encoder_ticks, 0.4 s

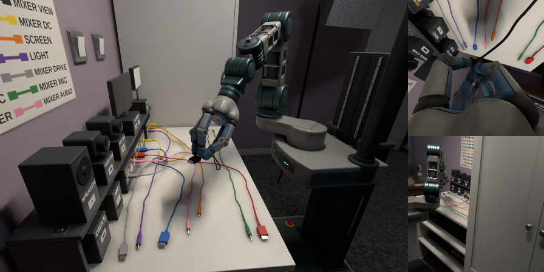R joints 48 -96 4 119 0 15 -85, 500 237 171, 45 49 -75, -69 72 6, 17, tips 0 -25 157, 7 0 158, 0 11 160, -5 0 157. Torso joints 542. Base. Camera 553 721 430, -10 -91 -40, -99 10 1
2596,959,2097,3399,2046,2223,1085,17,0,-25,157,7,0,158,0,11,160,-5,0,157,542,0,0,2048

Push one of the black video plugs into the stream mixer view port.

2621,964,2053,3419,2153,2255,1166,2,0,11,133,-41,0,108,0,-42,106,42,0,108,542,0,0,2048
